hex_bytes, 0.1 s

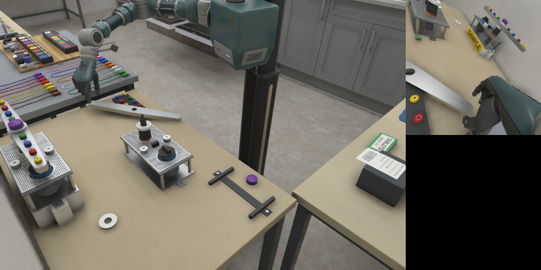R -439 589 1040, 1 100 1, -21 1 -98, 32, tips 15 14 125, 15 79 126, 6 44 75, -10 41 66, -22 39 59. Base. Camera 1458, -1 60 80, 100 1 0

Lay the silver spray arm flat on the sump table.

7FD7FE7FF800800800B6680683D7FA8077AD7FA8008007F4800800800800800800800800800
